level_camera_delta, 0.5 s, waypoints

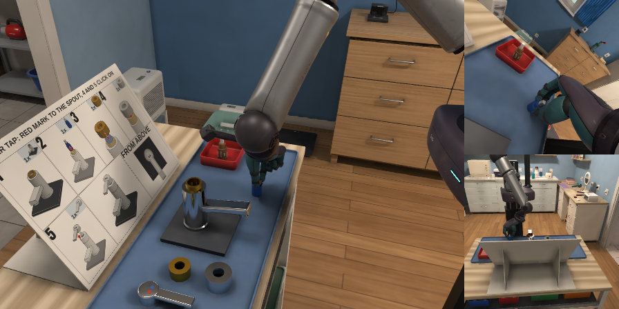R 62 560 730, 1 100 5, 26 -5 96, 11, tips 15 32 124, 24 59 126, 7 57 125, -10 40 64, -21 39 58. Base. Camera 614, 0 56 83, 100 0 0

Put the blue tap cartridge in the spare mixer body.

R484425488500501500489t501511496i499493498m499495498r500500495l501501496 B500500500
